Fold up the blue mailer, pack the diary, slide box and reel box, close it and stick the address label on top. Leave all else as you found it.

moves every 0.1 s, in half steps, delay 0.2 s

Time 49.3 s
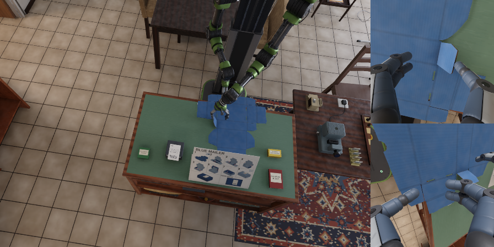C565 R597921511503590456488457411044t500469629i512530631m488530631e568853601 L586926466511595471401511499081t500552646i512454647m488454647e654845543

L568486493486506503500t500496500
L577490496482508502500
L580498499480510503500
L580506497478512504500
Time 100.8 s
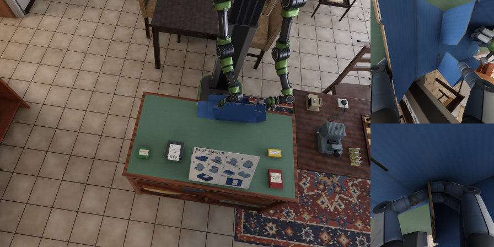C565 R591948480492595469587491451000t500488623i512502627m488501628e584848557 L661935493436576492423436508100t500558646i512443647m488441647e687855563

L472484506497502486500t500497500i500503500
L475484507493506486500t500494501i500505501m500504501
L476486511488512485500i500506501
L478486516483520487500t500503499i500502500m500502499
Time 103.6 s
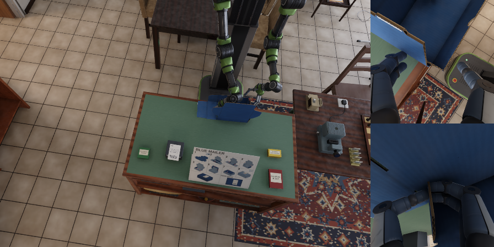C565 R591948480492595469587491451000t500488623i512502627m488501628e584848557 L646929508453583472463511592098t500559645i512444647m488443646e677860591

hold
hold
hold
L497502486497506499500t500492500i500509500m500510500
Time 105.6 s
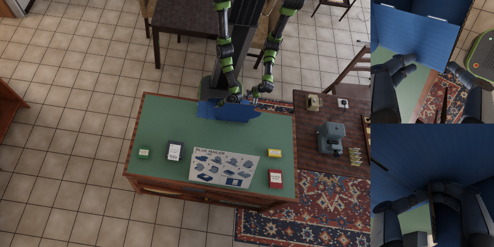C565 R591948480492595469587491451000t500488623i512502627m488501628e584847556 L644929500480592466484531594061t500540643i512462642m488462643e675860585

L492512496501494472500t500505502i500493504m500495503
L496514495502492476500t500503501i500495503m500497501
L498514494503494480500i500495502
L498512494504496486500t500501500i500497502
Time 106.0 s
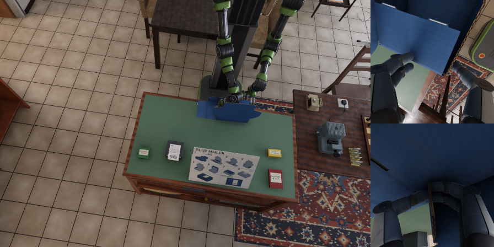C565 R591948480492595468587491451000t500488623i512502627m488501628e584847556 L643930500498593464486536592073t500546645i512456645m488456647e674860584

Li500498502
Li500500502
hold
R501502496500500500500 L501502496500500500500t500499500i500503501
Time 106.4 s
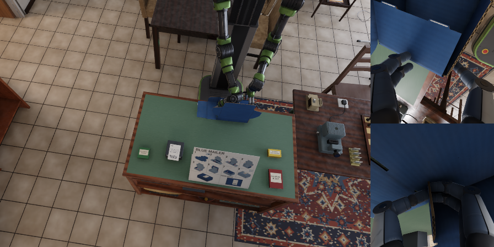C565 R591948480492595469587491451000t500488623i512502627m488501628e584847556 L642930500504593464487537592077t500547645i512451647m488455646e673860583

Li500505501
R501504496
Rt500513493i500486492m500488492 Lt500498500i500507500
hold
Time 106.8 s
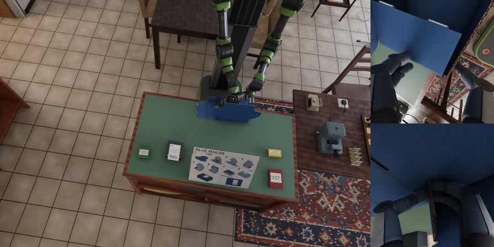C565 R591948480493595469586490451000t500489624i512502629m488501629e584848557 L643930499504593463487537592078t500548645i512450647m488455646e674860583

R498510505 L499504503504500499500t500497500i500508499
R496520514503498501500 L501508502505498496500i500509499
R495530521 L501514502507496491500i500510500
L499516503506492481500i500511500
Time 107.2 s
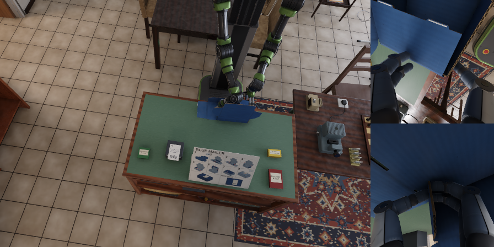C565 R591948480493594468586490451000t500489624i512503629m488501629e584848557 L643930499505593463486537592078t500548645i512450646m488455646e673860583

R493530522 L498518505504488471500t500496500i500512500
L497518503502486465500
L497516503503488467500t500497501i500514501
L497514503503490473500i500516501
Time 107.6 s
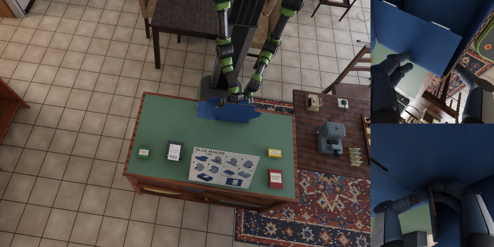C565 R591948480493594468587490451000t500489624i512503628m488501629e584848557 L642931499517592464486538591077t500546645i512449646m488455646e672859580

L494510502504494482500i500517501
L492508503506496487500i500518500
L490504501t500499500i500520500
L492504503i500520500
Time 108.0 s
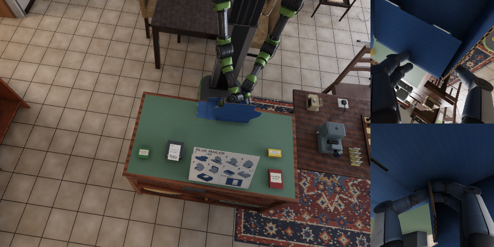C565 R591948480493594468586490451000t500489624i512503628m488501629e584848557 L642931499532588465487541590076t500545646i512449646m488455646e668858576

Li500520500
Li500519499
Li500519499
hold
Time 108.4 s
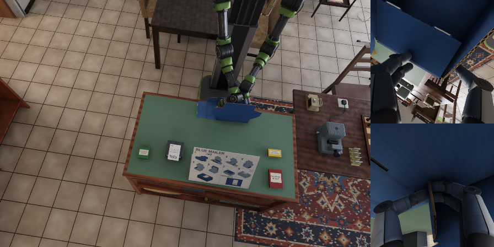C565 R591948480493595468586490451000t500489624i512503628m488501629e584848557 L641931499534588466488540591074t500546646i512455647m488455646e667858575

hold
Lt500499499i500513499
Li500512499
L497506503505498502500i500510500
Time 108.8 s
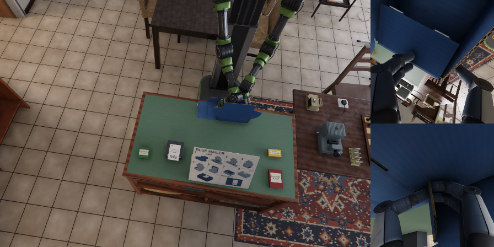C565 R591948480493595468586490451000t500489624i512503628m488501629e584848557 L640931499534588466488540591072t500546646i512459646m488455646e667858575

L491506503506500506500i500509500
L486506503508502510500i500508500
L488506502509504514500i500506500
L490508501510504516500i500504500
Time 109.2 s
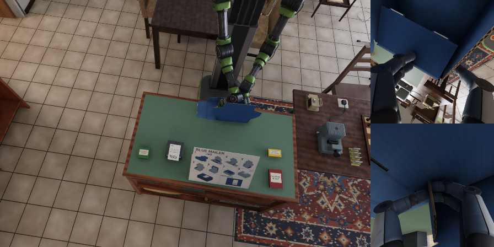C565 R591948480493595468586490451000t500489624i512503628m488501629e584848557 L639931500532589467487538591071t500545645i512461646m488455646e667858574

L489508500510504516500t500500501i500501500
L489512500510504516500i500499501m500503501
L489516500510504517500t500501500i500498500
L489520500509504520500i500496501
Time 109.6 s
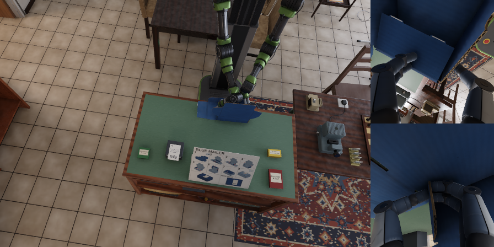C565 R591948480493594468586490451000t500489624i512503628m488502629e584848557 L637931500523593470486534593071t500546646i512463647m488452645e667858574

L487524500511504519500i500495500m500506502
L487528500512504521500i500494500m500508502
L489526500512502521500m500510502
L494524500512500521500m500511501
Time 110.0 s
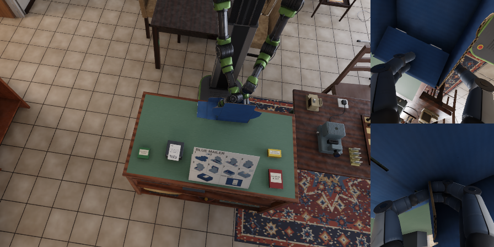C565 R591948480493595468586490451000t500489624i512503628m488502629e584848557 L634933500514595472485530594075t500546645i512459647m488449646e668858574

L494522502511500519500m500510501
L494522502511500519500m500508501
L494524502510502517500
L500524500508502516500m500503500
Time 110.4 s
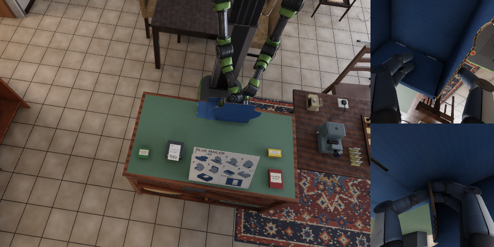C565 R591948480493595468586490451000t500489624i512503628m488502629e584848557 L632937500502597477484523596072t500546645i512456647m488458647e668858572

L508520499507502513500m500501500
L521514499505500507500m500498500
L532506499m500497500
L530502500502498499500m500496500
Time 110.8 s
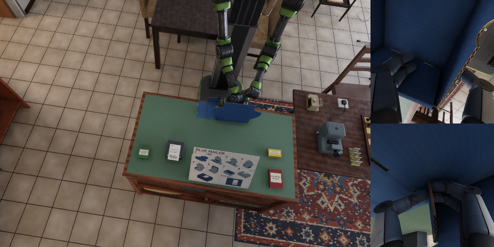C565 R591948480493595468586490451000t500489624i512503628m488502629e584848557 L633940499494598481483518597071t500546645i512456647m488461647e669857570

Lm500494499
Lm500493499
Lm500491499
Lm500490500
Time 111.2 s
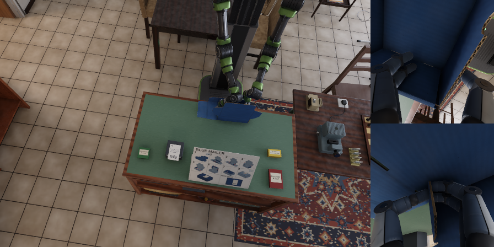C565 R591948480493595468586490451000t500489624i512504628m488502629e584848557 L635940499492598482485517597071t500546645i512456647m488461647e669857570

Lm500489500
R490528519 L515500501501496496500m500489500
L518500502500504494500m500488499
L520502503499512490500m500487499
L523502505499522485500m500487499
L525500504498530482500
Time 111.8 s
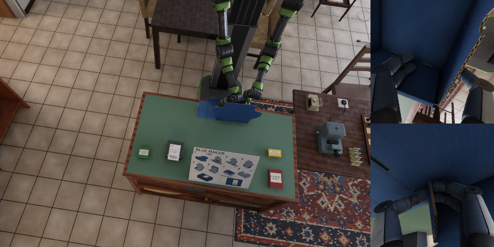C565 R591948480493595468586490451000t500489624i512504628m488502629e584848557 L636940500493598482487517598072t500546645i512456647m488459647e669857570

L525498504498536482500m500488499
L524498502498538482500
L526498501498540482500m500491500
L525498499498540482500
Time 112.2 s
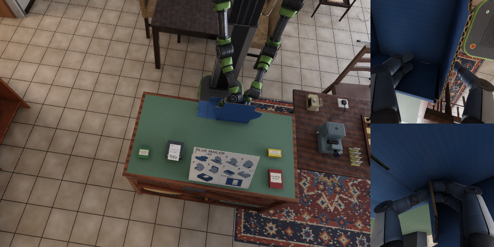C565 R592948480493595468586490451000t500489623i512504628m488502629e584848557 L639940501497598483506518598074t500546645i512456647m488454646e669857570

L525498498499542485500m500495500
L523498494500542489500m500497500
L523498492501544491500m500498500
L521498493502544493500m500499500
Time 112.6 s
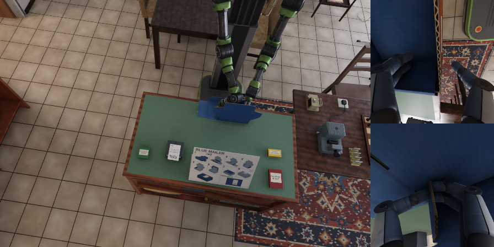C565 R592948480493595468586490451000t500489623i512504628m488502629e584848557 L643940502501598482536516592077t500546645i512456647m488450647e668857571

L518498491502542493500m500501500
L516498492502538493500m500502500
L514498493501532496500m500503500
L511498494501522496500m500504500
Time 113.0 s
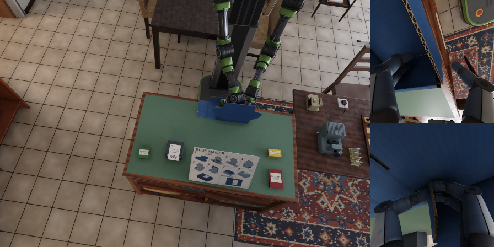C565 R592948480493595468586490451000t500489623i512504628m488502629e584848557 L646940501500599483560513579077t500546645i512456647m488450647e668857571

Lm500505500
L501498497499504498500m500506500
Lm500506500
Lm500507500
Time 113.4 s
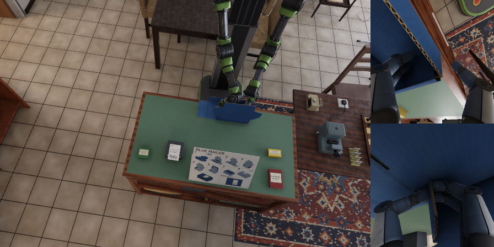C565 R592948480493595468586490451000t500489623i512504628m488502629e584848557 L648940500500599484570512571076t500546645i512456647m488450646e668858572

Lm500507500
L502500499t500498499i500501498m500503500
L502502495499510498500t500495495i500504494m500501500
L507502489499524498500t500494493i500505493
L507504485499538496500t500495493i500505493m500501500
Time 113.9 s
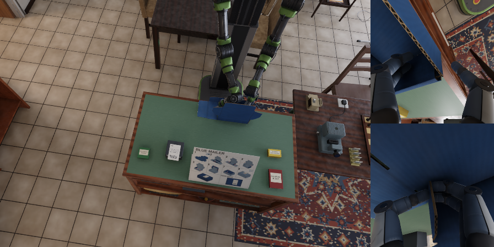C565 R592948480493595468586490451000t500489623i512504628m488502629e584848557 L648940500500599484571512570074t500545645i512457646m488451646e668858572

L507506483499544496500t500495493i500504493
L505508483501546496500t500495493i500504493
L503508484501546496500t500495493i500504493
L503508484499546496500t500495495i500505495
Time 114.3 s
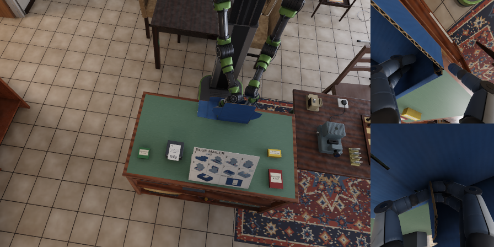C565 R592948480493595468586490451000t500489623i512504628m488502629e584848557 L649941497497599484586511550062t500536634i512465635m488451646e668858572

L501508485496546495500t500495498i500505498
L501508485496546495500t500496499i500500501
L499508485496546495500t500495500i500499501
L499506485497546497500t500495499
